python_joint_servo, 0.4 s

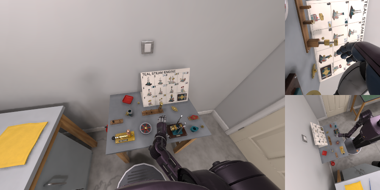R joints -21 15 -25 117 -63 -63 29, 361 -210 96, 28 -71 -65, 95 11 30, 81, tips 13 -20 98, 17 100 97, 4 101 98, -11 101 96, -23 97 79. Torso joints 751. Base. Camera 127 -15 710, 66 -11 -75, -17 -99 0
arm.servo_j([-0.361, 0.255, -0.435, 2.045, -1.095, -1.108, 0.498])
arm.gripper.move(0.081)
arm.move_thumb(0.013, -0.020, 0.098)
arm.move_index(0.017, 0.100, 0.097)
arm.move_middle(0.004, 0.101, 0.098)
arm.move_ring(-0.011, 0.101, 0.096)
arm.move_little(-0.023, 0.097, 0.079)
torso.move(0.751)
base.move(0.000, 0.000, 0.000)

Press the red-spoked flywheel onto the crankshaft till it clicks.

arm.servo_j([-0.283, 0.354, -0.521, 2.054, -0.768, -1.023, 0.309])
arm.move_thumb(0.013, -0.021, 0.097)
arm.move_index(0.017, 0.098, 0.099)
arm.move_middle(0.004, 0.099, 0.100)
arm.move_ring(-0.011, 0.099, 0.097)
arm.move_little(-0.024, 0.096, 0.079)
